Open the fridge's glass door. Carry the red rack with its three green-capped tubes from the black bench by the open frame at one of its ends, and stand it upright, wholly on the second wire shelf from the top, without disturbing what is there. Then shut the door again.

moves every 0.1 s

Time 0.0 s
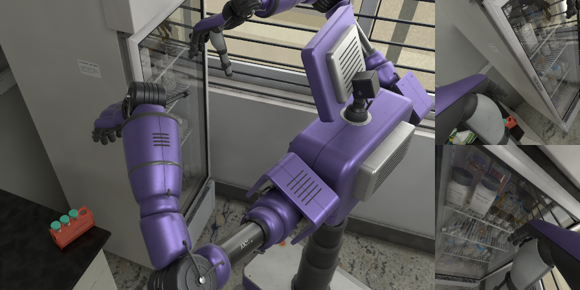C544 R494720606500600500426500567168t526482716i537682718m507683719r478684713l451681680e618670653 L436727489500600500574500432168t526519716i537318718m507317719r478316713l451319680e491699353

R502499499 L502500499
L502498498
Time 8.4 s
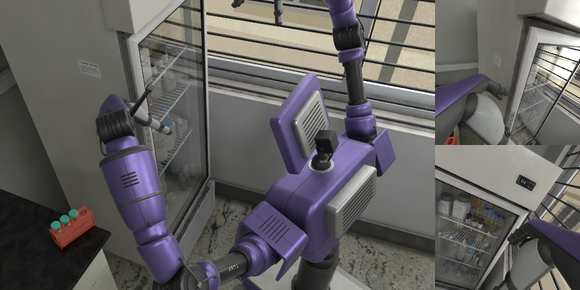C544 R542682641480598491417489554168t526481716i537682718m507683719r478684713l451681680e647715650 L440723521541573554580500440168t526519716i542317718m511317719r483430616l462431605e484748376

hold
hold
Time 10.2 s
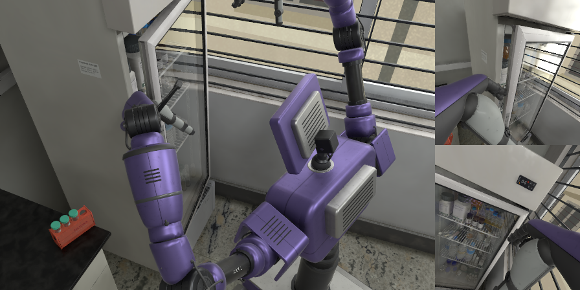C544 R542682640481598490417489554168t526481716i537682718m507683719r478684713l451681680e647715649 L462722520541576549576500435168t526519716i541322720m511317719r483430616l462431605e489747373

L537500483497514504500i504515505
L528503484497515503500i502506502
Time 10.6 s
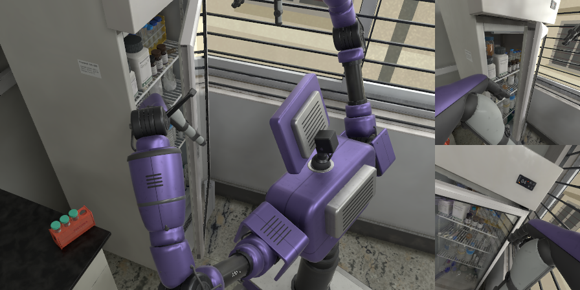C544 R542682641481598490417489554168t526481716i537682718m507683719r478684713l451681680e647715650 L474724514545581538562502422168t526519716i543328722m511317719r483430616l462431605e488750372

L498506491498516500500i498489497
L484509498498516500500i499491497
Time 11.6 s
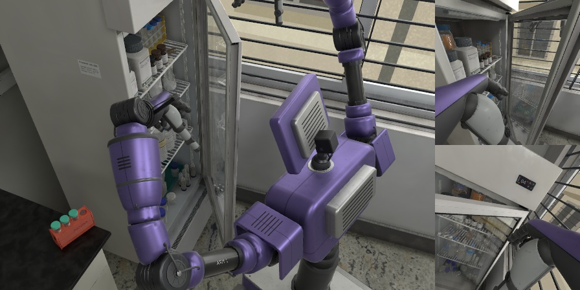C544 R542682641481598490417489554168t526481716i537682718m507683719r478684713l451681680e647715649 L479739528556581515527499404168t526519716i542318718m511317719r483430616l462431605e471751387

L540516523502501498500e492501510
L541515524502501497500
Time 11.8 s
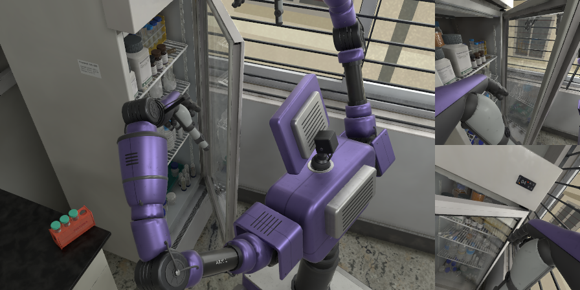C544 R542682640481598491417489554168t526481716i537682718m507683719r478684713l451681680e647715649 L487743533558581514525499403168t526519716i542318718m511317719r483430616l462431605e470751388

L542514523e491499512
L540513522502500498500e488501515
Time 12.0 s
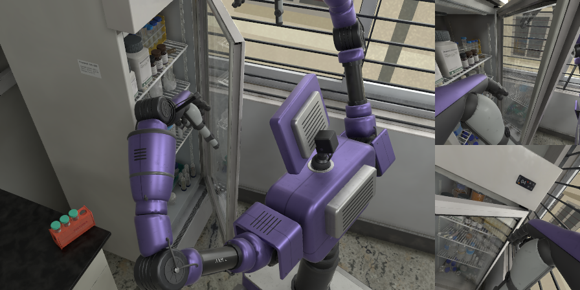C544 R542682641480598491417489554168t526481716i537682718m507683719r478684713l451681680e647715649 L496746539558580513524499403168t526519716i542318718m511317719r483430616l462431605e469750390

L538512521502500497500e491499515
L536510520502500496500e490499516
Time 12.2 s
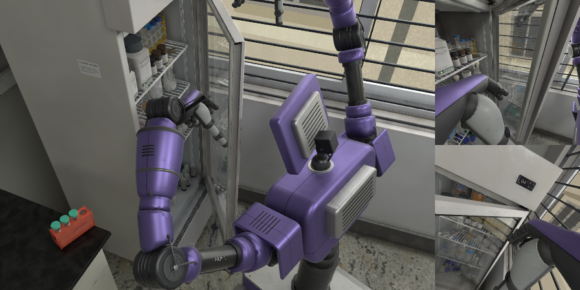C544 R542682641481598491417489554168t526481716i537682718m507683719r478684713l451681680e647715649 L504749544560579513523499403168t526519716i542318718m511317719r483430616l462431605e468750392

L534508519e488500518
L532507518502499497500e491497517
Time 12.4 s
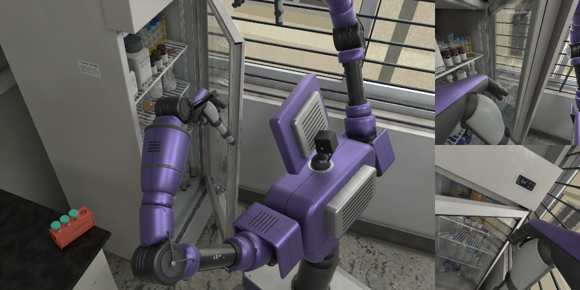C544 R542682641481598491417489554168t526481716i537682718m507683719r478684713l451681680e647715649 L510750549560578514523499403168t526519716i539317718m511317719r483430616l462431605e467749395

L530506518e492496517
L531506518i503501501e488497522
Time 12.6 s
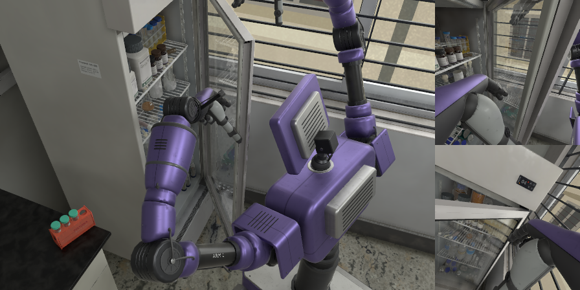C544 R542682640481598491417489554168t526481716i537682718m507683719r478684713l451681680e647715649 L516752553561578515524499403168t526519716i541318718m511317719r483430616l462431605e467748397

L527505516501501499500e489497523
L521503513i501500500
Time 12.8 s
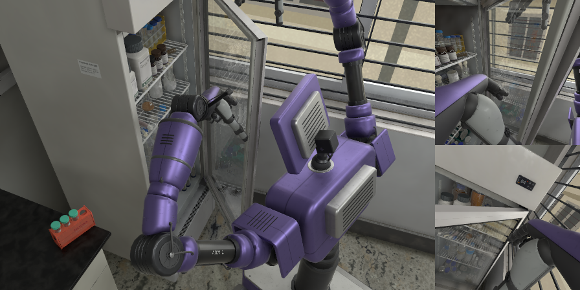C544 R542682641480598491417489554168t526481716i537682718m507683719r478684713l451681680e647715649 L522753556561578514523499403168t526519716i542320719m511317719r483430616l462431605e465746400

L516502511
L515501510i500497499
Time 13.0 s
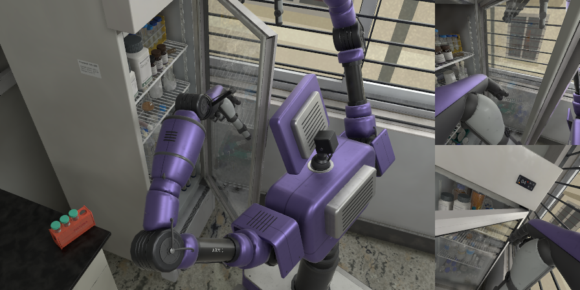C544 R542682641481598491417489554168t526481716i537682718m507683719r478684713l451681680e647715649 L525754559562577514523499403168t526519716i542321719m511317719r483430616l462431605e466744403

L515501510501499499500e493497516
L513501508e488502518
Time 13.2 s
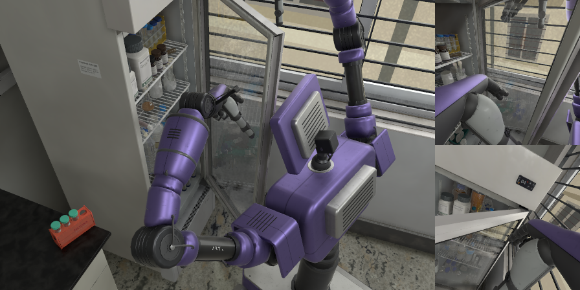C544 R542682641480598491417488554168t526481716i537682718m507683719r478684713l451681680e647715649 L528754562562577515524499403168t526519716i542318719m511317719r483430616l462431605e466743405

L510500506501499499500e490502516
L508500504501499499500
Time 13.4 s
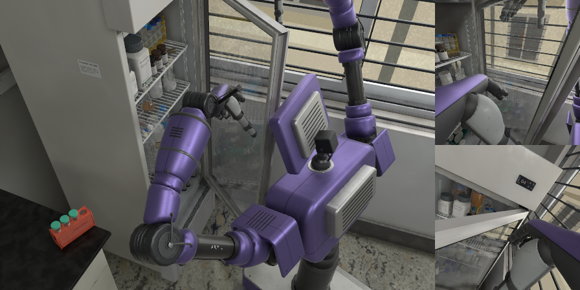C544 R542682641480598491417489554168t526481716i537682718m507683719r478684713l451681680e647715649 L530754563562577515524500403168t526519716i542318719m511317719r483430616l462431605e465743407

L505499501
hold
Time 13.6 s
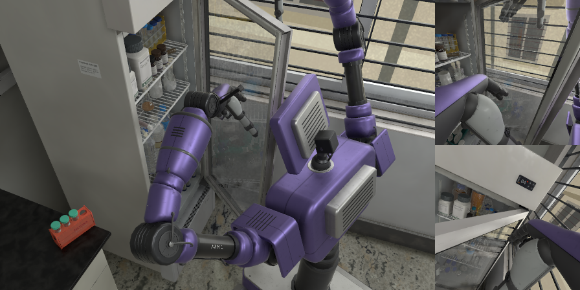C544 R542682641480598491417489554168t526481716i537682718m507683719r478684713l451681680e647715649 L531754563562577515524500403168t526519716i542318719m511317719r483430616l462431605e465742407

L501499499
hold
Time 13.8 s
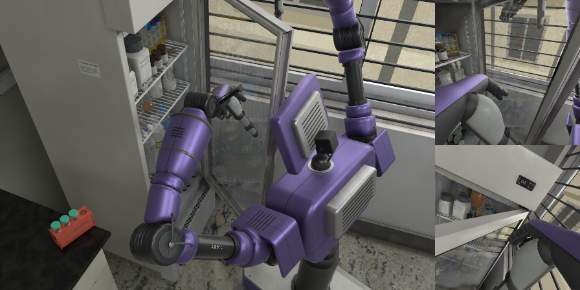C544 R542682641480598491417488554168t526481716i537682718m507683719r478684713l451681680e647715649 L531754563562577516525500403168t526519716i542318719m511317719r483430616l462431605e465743407

hold
L501498499
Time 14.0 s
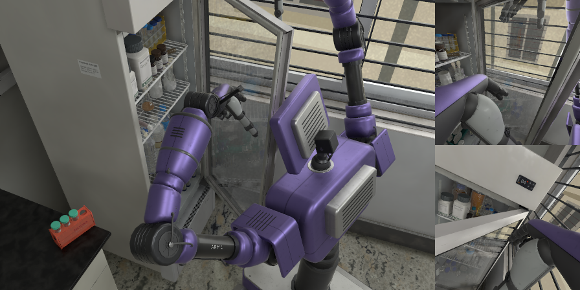C544 R542682641480598491417489554168t526481716i537682718m507683719r478684713l451681680e647715649 L531754564562577516525500403168t526519716i542318719m511317719r483430616l462431605e465743407

hold
L500498499
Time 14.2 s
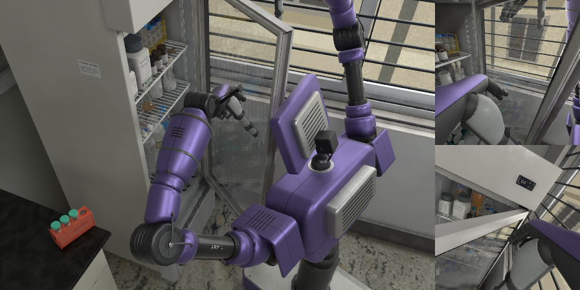C544 R542682641480598491417489554168t526481716i537682718m507683719r478684713l451681680e647715649 L531754563562577516525500403168t526519716i542318719m511317719r483430616l462431605e465743407

hold
hold
hold
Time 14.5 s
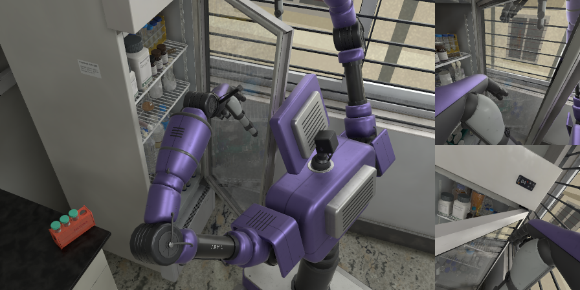C544 R542682641480598491417489554168t526481716i537682718m507683719r478684713l451681680e647715649 L530754564562577516525500403168t526519716i542318719m511317719r483430616l462431605e465743407

L493500495499499502500t500496501i500504501m500504500
L483501490498498504500t500488502i500512501m500512500
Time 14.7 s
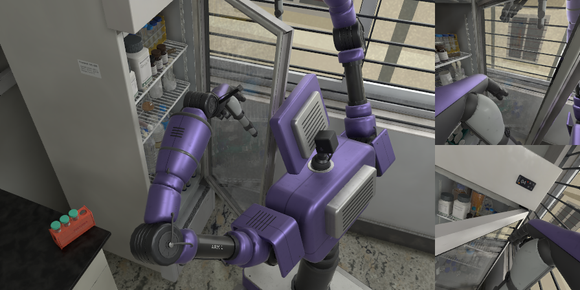C544 R542682641480598491417489554168t526481716i537682718m507683719r478684713l451681680e647715649 L529754563561577516525500403168t526518716i542320719m511318719r483430616l462431605e465743406

L472503483498496506500i500511500m500512500
L465505479497495509500t500487500i500507499m500512500
